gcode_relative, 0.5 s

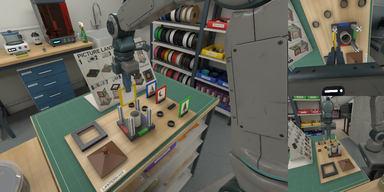R 525 91 187, 0 1 -100, -98 -18 0, 3. Camera 49 236 492, 75 -34 -57, -43 -90 -2

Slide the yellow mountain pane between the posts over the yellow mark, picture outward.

G91 G1 X0.2 Y0.1 Z-39.7 A0.0 B0.0 C0.0 S0.5
